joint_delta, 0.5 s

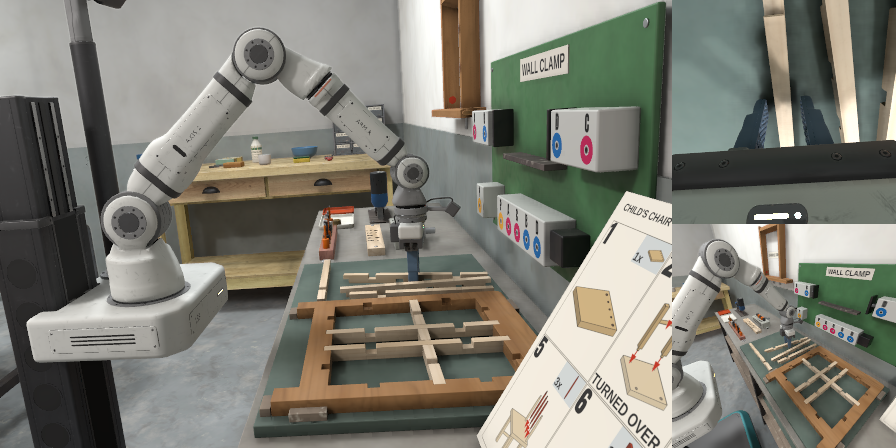R joints -8 38 99 0 43 16, 611 82 32, 0 0 -100, -13 -99 0, 33. Torso joints 400. Camera 548 -1002 383, -9 97 -21, 99 7 -8

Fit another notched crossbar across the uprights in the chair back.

R500500501500499500467
